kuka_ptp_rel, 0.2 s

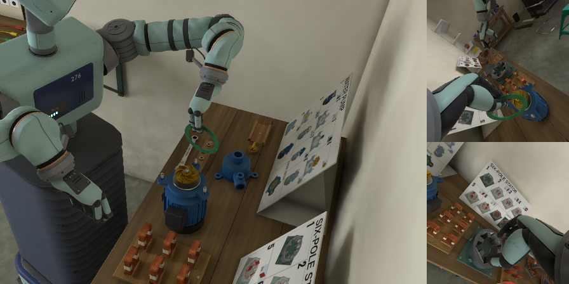R joints 97 88 -63 121 111 -90 79, 478 -239 265, 0 -1 -100, 99 14 -1, 11, tips 14 23 91, 14 56 91, 6 36 62. L joints 96 60 -53 98 136 -89 16, 485 79 291, 0 1 -100, -28 96 1, 0, tips 13 -35 105, 18 -42 106, 3 -40 106. Torso joints 229. Base. Camera 932 -545 938, -40 63 -67, 80 59 8

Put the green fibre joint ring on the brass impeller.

R: PTP_REL {A1 -0.05, A2 0.06, A3 0.01, A4 0.00, A5 -0.01, A6 0.07, A7 -0.08}
R: GRIP(11.1)
L: PTP_REL {A1 -0.62, A2 -0.03, A3 -0.04, A4 0.59, A5 -0.56, A6 0.52, A7 -0.13}
